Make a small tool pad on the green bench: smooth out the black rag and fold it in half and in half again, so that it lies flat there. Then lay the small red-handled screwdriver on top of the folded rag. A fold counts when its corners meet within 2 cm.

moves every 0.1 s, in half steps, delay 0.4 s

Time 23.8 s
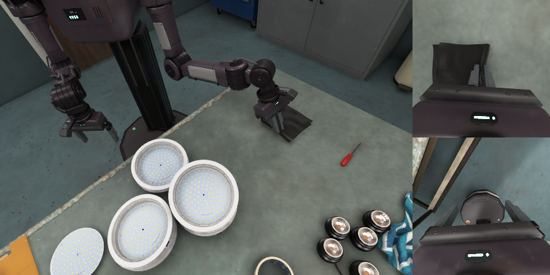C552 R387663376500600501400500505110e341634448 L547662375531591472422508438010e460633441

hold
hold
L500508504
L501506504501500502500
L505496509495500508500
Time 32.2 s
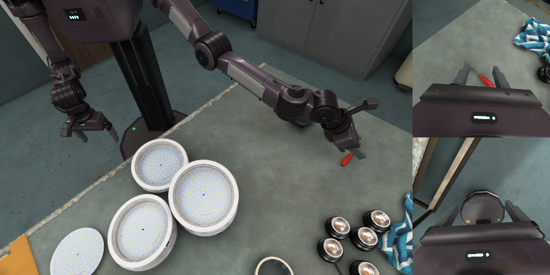C552 R387663376500600501400500504110e340634449 L599651346567573489483500401054e494600408

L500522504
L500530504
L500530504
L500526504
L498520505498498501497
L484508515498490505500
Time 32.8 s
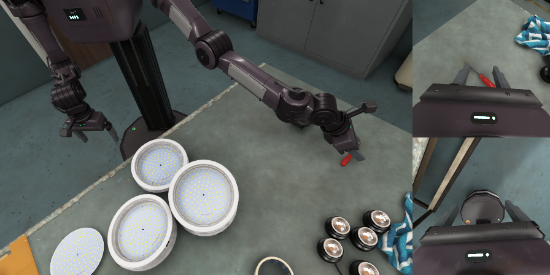C552 R387663376500600501400500505110e340634449 L600655346567573489483500401054e495599408

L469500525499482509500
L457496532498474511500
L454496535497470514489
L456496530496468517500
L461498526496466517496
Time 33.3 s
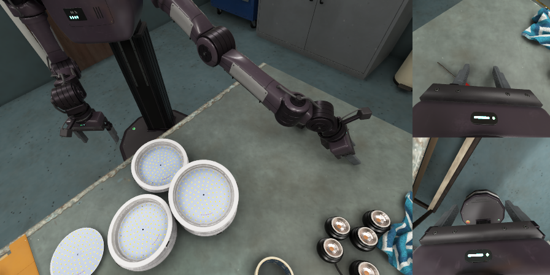C552 R387663375500600501400500504110e340634449 L599661348566575491488499401053e496596407

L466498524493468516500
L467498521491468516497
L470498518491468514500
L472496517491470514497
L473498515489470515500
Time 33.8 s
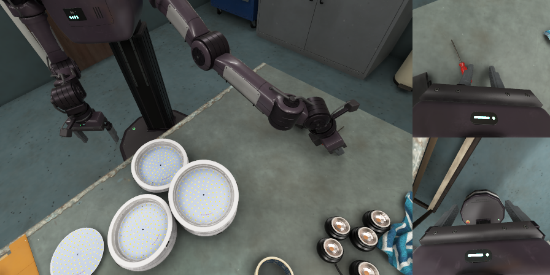C552 R387663376500600501400500505110e340634449 L588661355555583506518495402036e492597404

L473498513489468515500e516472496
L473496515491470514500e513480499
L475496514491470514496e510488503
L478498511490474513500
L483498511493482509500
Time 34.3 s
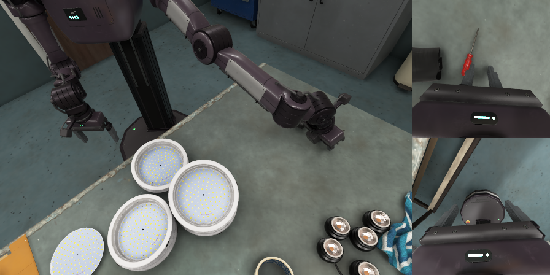C552 R387663375500600501400500505110e340634449 L581662358540591512547491412030e494591401

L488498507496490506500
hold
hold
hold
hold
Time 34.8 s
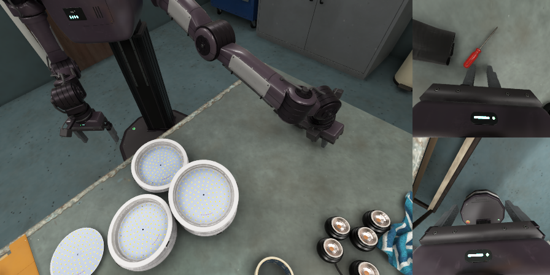C552 R387663376500600501400500504110e340634449 L576661360527596512567491426026e496588402

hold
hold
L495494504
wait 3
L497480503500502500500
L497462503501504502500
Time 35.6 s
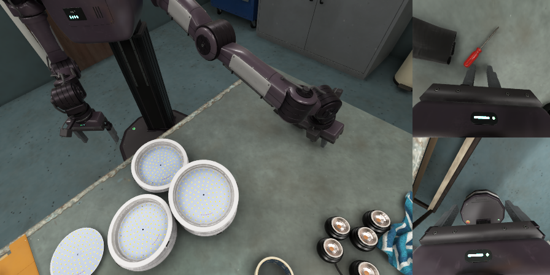C552 R387663375500600501400500504110e340634449 L576661360526596512567491426026e496588402

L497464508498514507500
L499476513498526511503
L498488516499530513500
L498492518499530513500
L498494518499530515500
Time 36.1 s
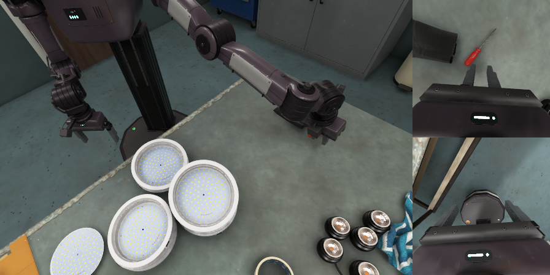C552 R387663375500600501400500505110e340634449 L576657360525596511565492424026e496587401

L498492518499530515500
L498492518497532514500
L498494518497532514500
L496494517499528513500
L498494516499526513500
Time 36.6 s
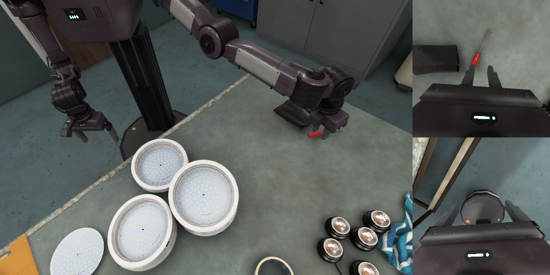C552 R387663376500600501400500504110e340634449 L576654364514599504542498409029e499588404

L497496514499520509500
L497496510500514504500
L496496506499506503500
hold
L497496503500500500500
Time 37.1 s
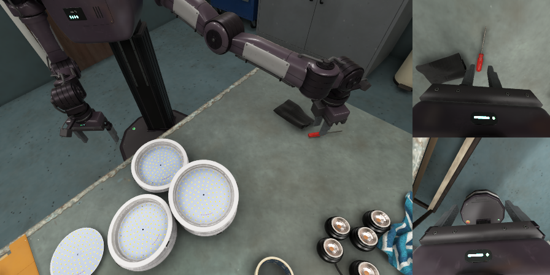C552 R387663375500600501400500504110e340634449 L577653368502600500516500401029e503587407

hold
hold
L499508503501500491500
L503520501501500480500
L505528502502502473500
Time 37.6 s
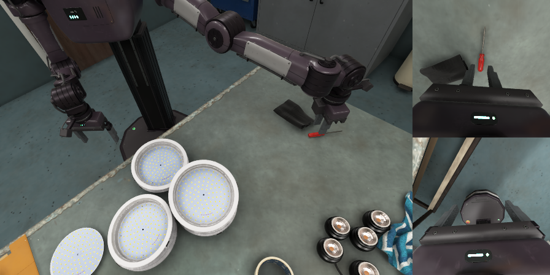C552 R387663375500600501400500505110e340634449 L577653368500600500511500401029e504586408

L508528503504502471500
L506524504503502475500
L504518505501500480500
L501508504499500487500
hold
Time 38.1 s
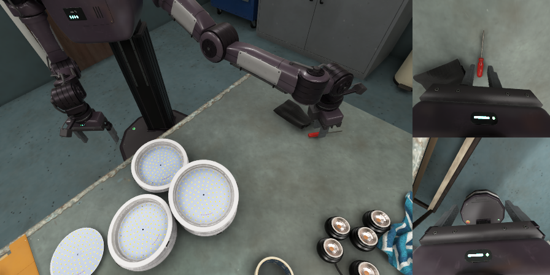C552 R387663375500600501400500505110e340634449 L578658368515599502510500401029e499594408

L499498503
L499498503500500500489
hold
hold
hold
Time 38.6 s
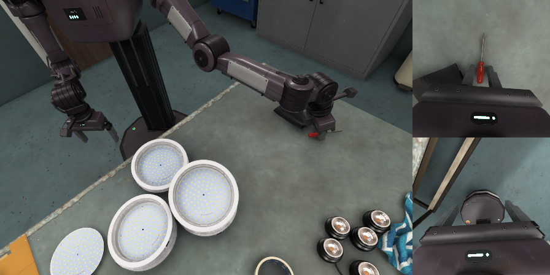C552 R387663376500600501400500504110e340634449 L579662369528596502510499400029e493602409

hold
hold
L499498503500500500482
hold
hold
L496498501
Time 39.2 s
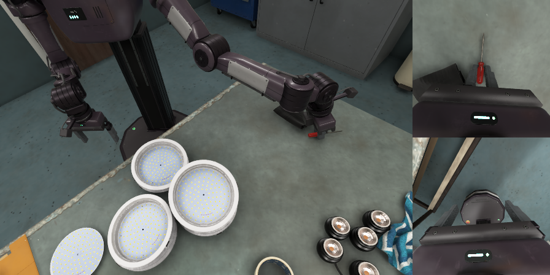C552 R387663375500600501400500505110e340634449 L579662369528596502510500400018e493602409

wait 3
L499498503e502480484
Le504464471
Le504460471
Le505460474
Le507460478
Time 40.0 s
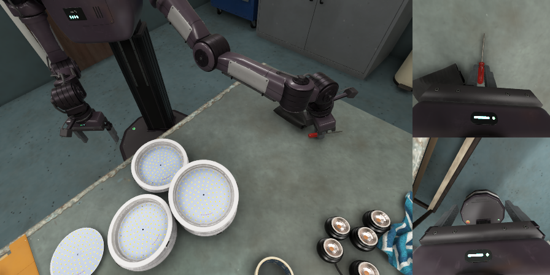C552 R387663376500600501400500504110e340634449 L579662368528596502510500400014e493602409

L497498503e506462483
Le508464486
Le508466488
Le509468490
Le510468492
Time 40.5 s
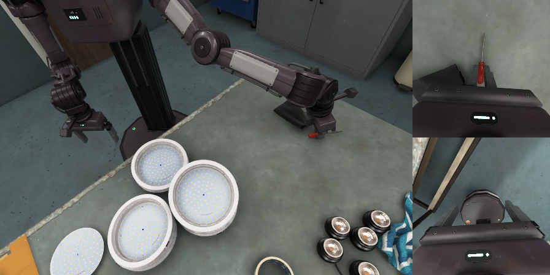C552 R387663376500600501400500505110e341634449 L580662368528596502510500400014e493593402

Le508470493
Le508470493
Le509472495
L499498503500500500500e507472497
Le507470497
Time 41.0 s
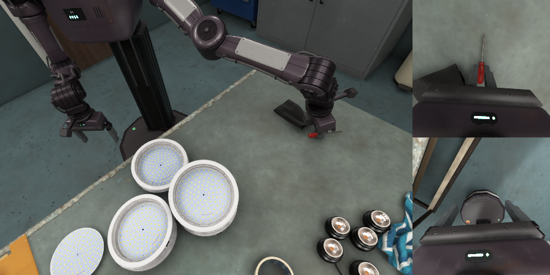C552 R387663376500600501400500504110e340634449 L579662368528596502510500400014e494584398

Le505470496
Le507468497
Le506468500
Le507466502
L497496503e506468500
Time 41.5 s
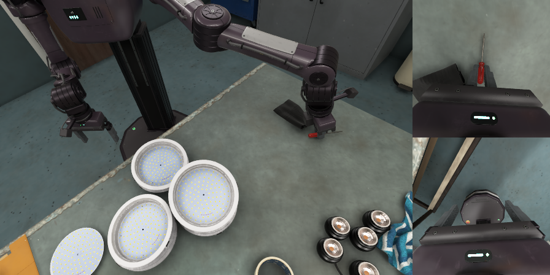C552 R387663376500600501400500504110e340634449 L579662368528596503509500400014e495576396

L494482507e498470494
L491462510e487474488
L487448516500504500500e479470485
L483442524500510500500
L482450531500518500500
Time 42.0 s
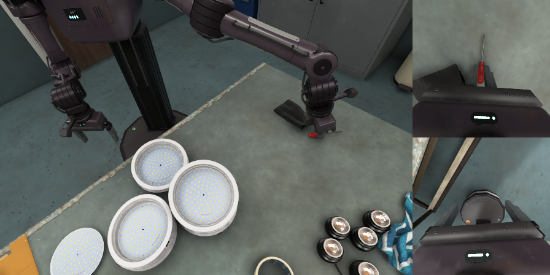C552 R387663376500600501400500505110e341634449 L580662369528596502510500400014e495566394

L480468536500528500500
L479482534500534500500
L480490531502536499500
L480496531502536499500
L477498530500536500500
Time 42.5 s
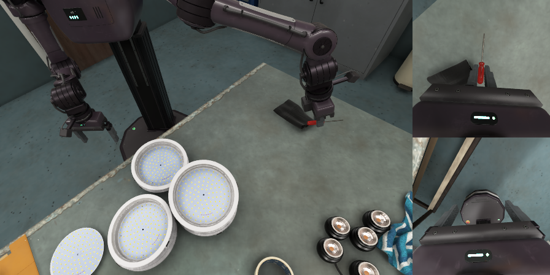C552 R387663376500600501400500505110e340634449 L576650373528596500502500400014e488557389

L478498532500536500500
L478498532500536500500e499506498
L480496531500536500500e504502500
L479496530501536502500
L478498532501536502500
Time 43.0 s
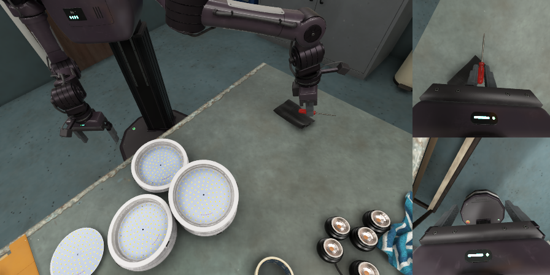C552 R387663375500600501400500504110e340634449 L571648382527596491468500405014e482559386

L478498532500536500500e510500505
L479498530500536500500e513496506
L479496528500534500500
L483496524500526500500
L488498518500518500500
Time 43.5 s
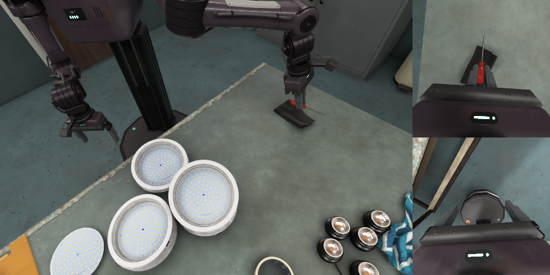C552 R387663376500600501400500505110e340634449 L565648390521596483438500422014e482560386

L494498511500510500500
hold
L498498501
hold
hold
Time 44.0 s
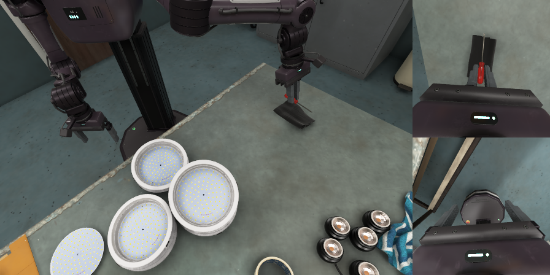C552 R387663376500600501400500504110e340634449 L561647396516596478419500442014e484561387

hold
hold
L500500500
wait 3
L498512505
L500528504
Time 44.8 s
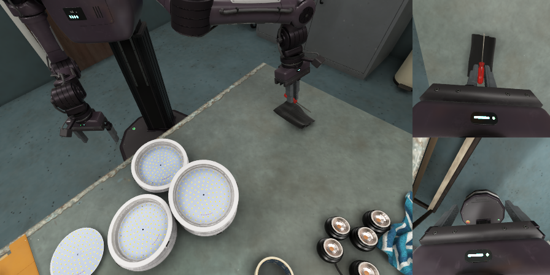C552 R387663376500600501400500504110e340634449 L561648396516596478418500443014e484561387

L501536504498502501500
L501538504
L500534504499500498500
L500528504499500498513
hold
